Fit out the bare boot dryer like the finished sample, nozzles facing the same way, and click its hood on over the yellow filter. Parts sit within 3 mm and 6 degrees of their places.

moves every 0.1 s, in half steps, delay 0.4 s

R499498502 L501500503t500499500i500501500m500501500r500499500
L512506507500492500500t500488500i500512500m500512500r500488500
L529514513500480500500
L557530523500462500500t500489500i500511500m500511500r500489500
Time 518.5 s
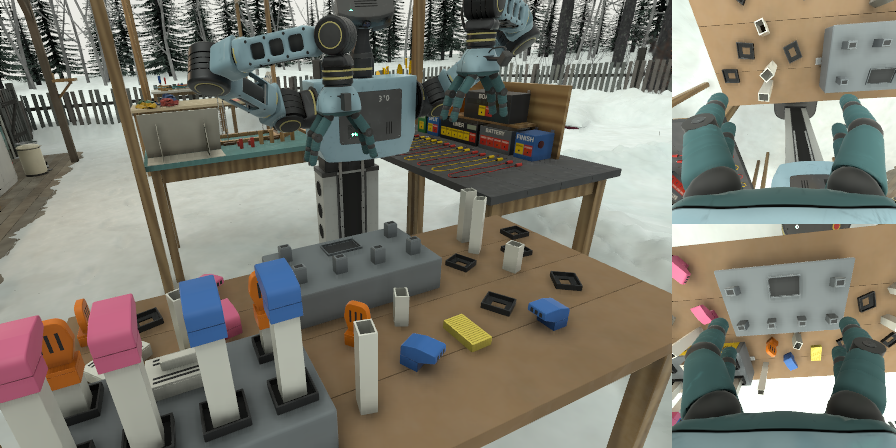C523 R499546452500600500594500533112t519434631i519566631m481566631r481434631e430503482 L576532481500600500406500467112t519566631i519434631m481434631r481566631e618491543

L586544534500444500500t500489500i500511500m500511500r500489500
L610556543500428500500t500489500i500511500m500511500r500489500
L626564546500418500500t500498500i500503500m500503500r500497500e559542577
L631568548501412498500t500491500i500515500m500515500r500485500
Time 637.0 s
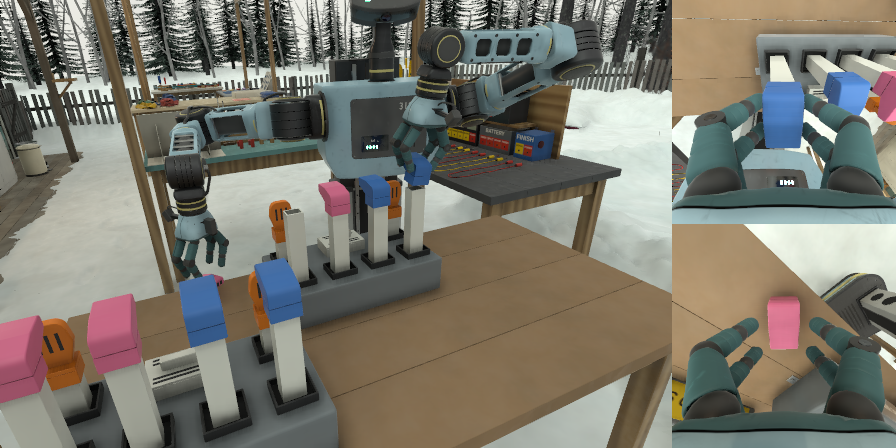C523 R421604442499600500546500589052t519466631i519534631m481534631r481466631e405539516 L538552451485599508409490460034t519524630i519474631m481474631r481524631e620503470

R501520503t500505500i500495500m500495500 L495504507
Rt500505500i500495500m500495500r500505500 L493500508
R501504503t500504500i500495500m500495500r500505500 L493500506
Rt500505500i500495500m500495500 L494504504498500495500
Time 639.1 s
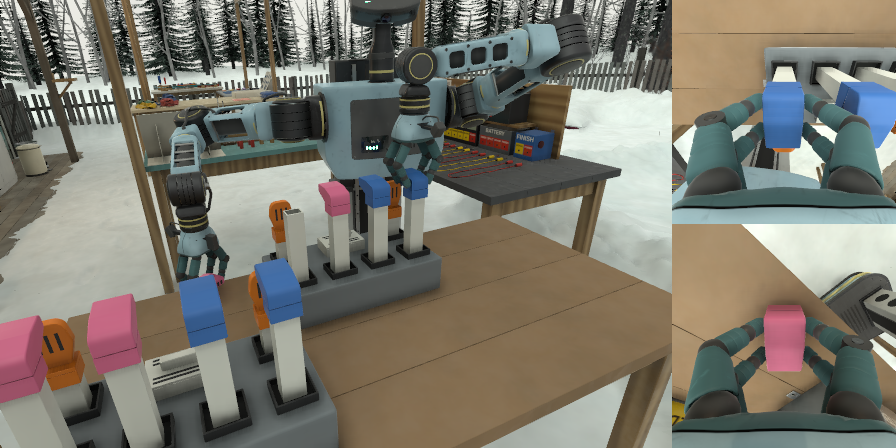C523 R420612443500600500545500589034t519476630i519526631m481525631r481475631e405539516 L537560452501600500408501460035t519525630i519474631m481474631r481525631e612500467

R568408478495412496500e489502460 L501482503t500504500i500497500m500497500r500505500
R570408477496408494500e487502448 L501462503r500502500
R570406477498408495500e485500437 L501438503
R572406478498406493500e487498425 L501418503t500506500i500494500m500494500r500506500
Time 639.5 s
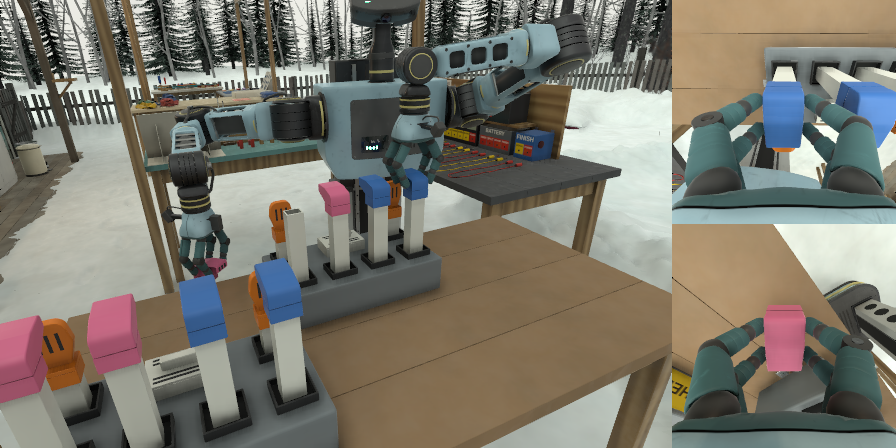C523 R426599441501600498521501598034t519476630i519526631m481525631r481475631e405539514 L537560452501600500408501460045t519530631i519469631m481469631r481530631e612500467

R570406477498406493500e488494417 L501412503t500510500i500490500m500490500r500510500
R570406477498406493500 L500418504
R570406477500408494500 L502434505
R573404476501408492500 L503448503
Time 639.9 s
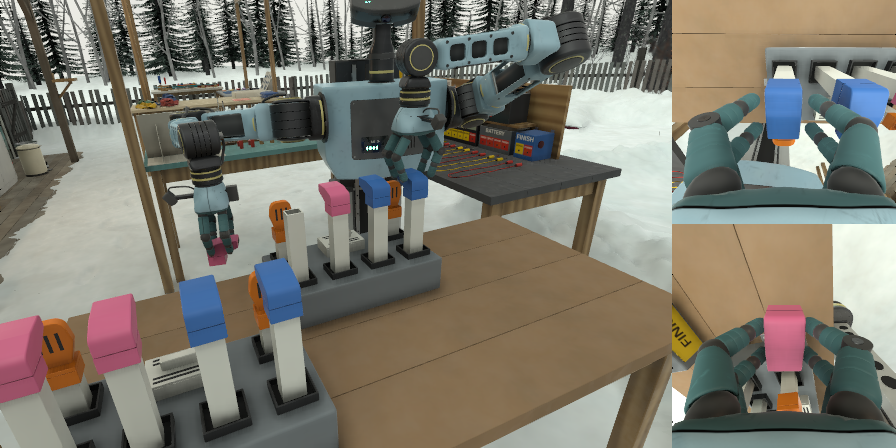C523 R437584436505600498470504595034t519476630i519526631m481525631r481475631e403539505 L537553452501600500408501460050t519533631i519467631m481467631r481533631e611497469

R573406476503408492500 L503468503497500501500
R573406476503406492500
R573406476503406492500 L501496503
R573408476505408493500 L501500503500500500500
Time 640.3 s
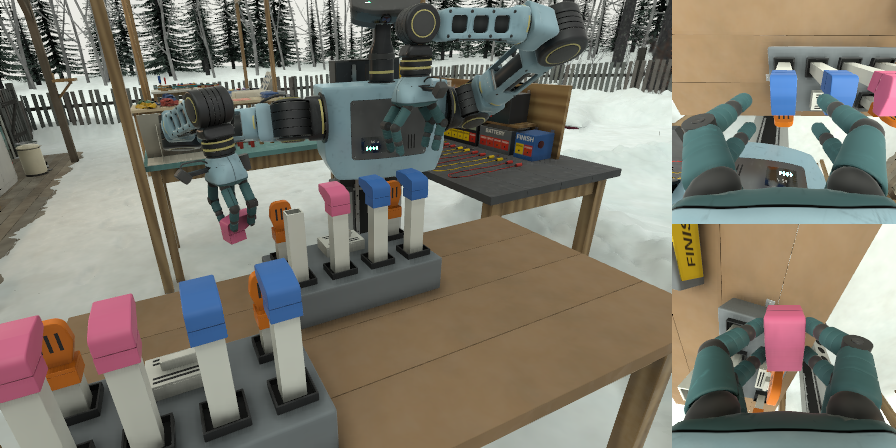C523 R449569432509600501426506567034t519476630i519526631m481525631r481475631e402536489 L537540452500600500408501460068t519542631i519458631m481458631r481542631e610494471

R570422477504412495500e545452401
R565442479504420495500e545454419
R557478483503430497500e537464441
R547510488503442497500
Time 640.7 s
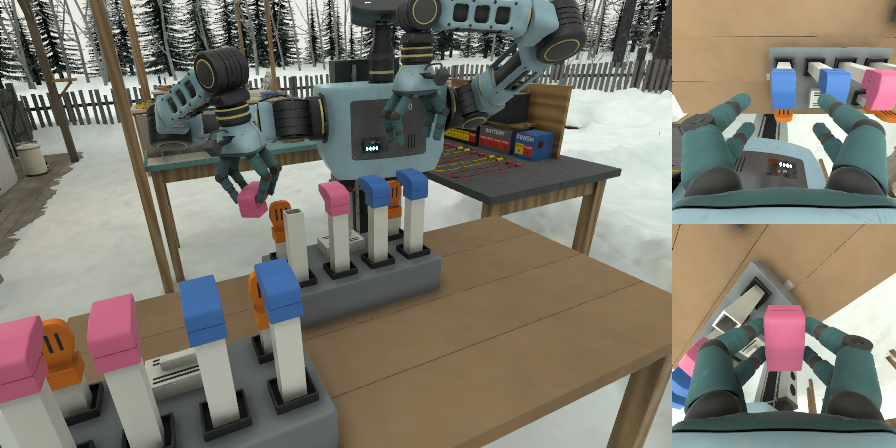C523 R460553428510599508402508520034t519476630i519526631m481525631r481475631e406530470 L537538452500600499408500460069t519543631i519458631m481457631r481543631e610493472

R533532491503458499500
R521538495501472498500
R511528498
hold
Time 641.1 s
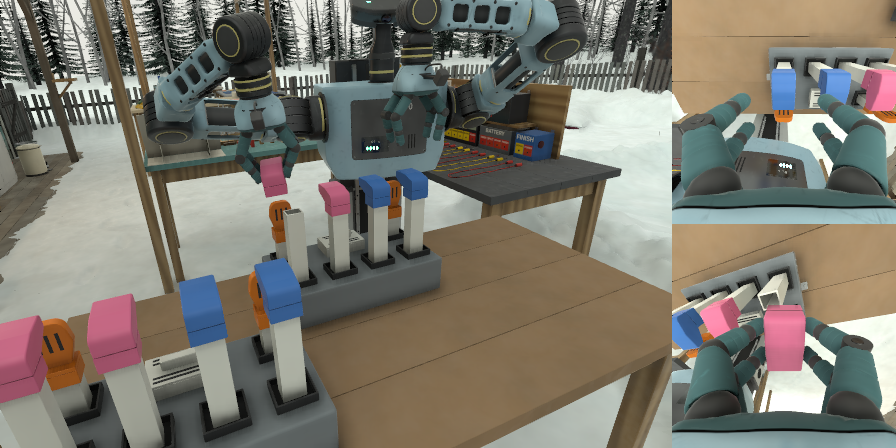C523 R470545424507599515403510476034t519476630i519526631m481525631r481475631e413523458 L537538452500600500408500460069t519543631i519458631m481457631r481543631e610493472

R503504503
hold
hold
hold
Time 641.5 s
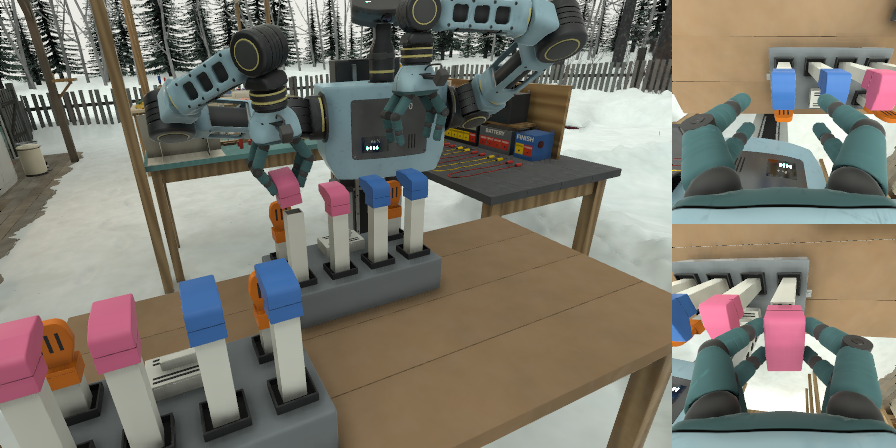C523 R474551423505598517409511461034t519476630i519526631m481525631r481475631e414524457 L537538452500600500408500460069t519543631i519458631m481457631r481543631e610493472

R504506501499500502500
R506514500500500504500
R508516501
R506512502
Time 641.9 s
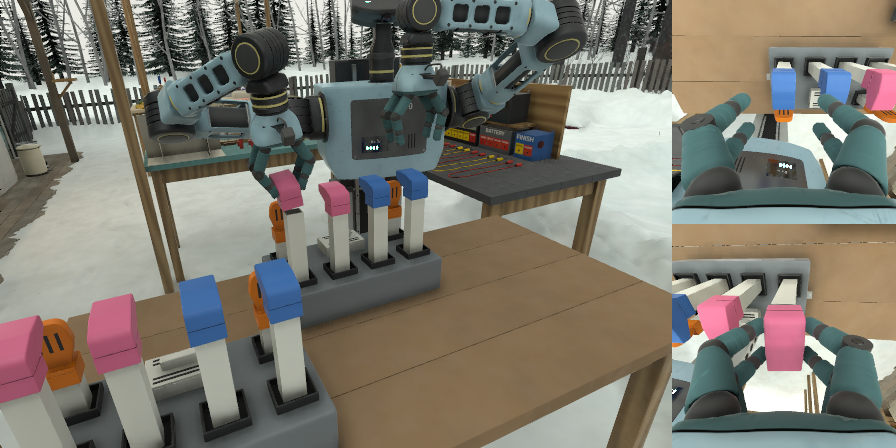C523 R474551423505599516409512461034t519476630i519526631m481525631r481475631e414524457 L537538452500600500408500460069t519543631i519458631m481457631r481543631e610493472

R504508506
R503504510
R504502512
R507500511
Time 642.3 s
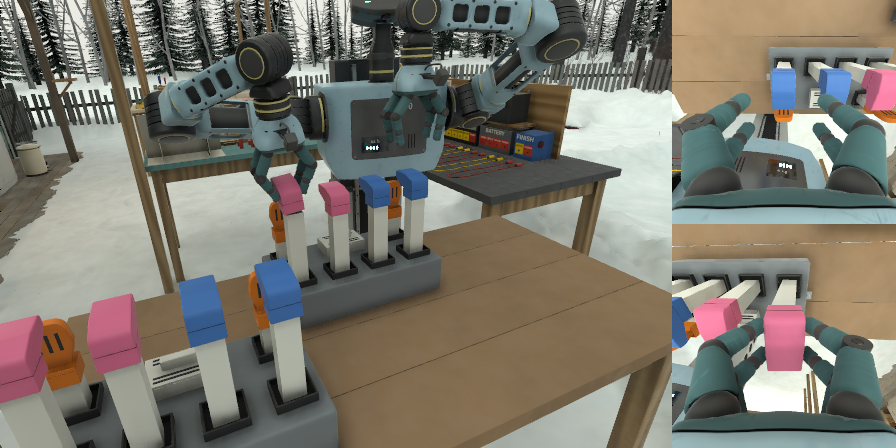C523 R474554423504599517409510461034t519476630i519526631m481525631r481475631e414524456 L537538452500600500408500460069t519543631i519458631m481457631r481543631e610493472

R505502510495500502500
R505506508490498503500
R503512510481500506500
R503516510476500506500
